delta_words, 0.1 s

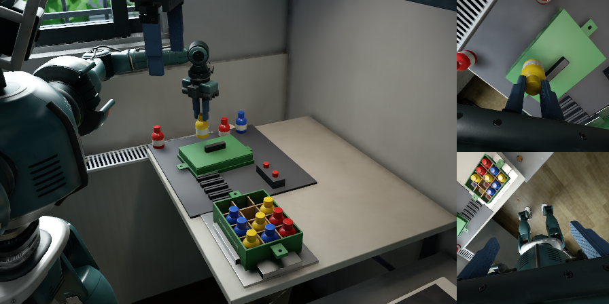R -94 187 630, 0 100 0, -13 0 -99, 110. L -92 577 1257, 0 100 1, 83 0 -55, 22. Base. Camera 1597, 0 49 87, 100 1 0

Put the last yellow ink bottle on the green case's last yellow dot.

R right 0 L right 17 up 6 near 47 tipaway 0 close 5 B500500500
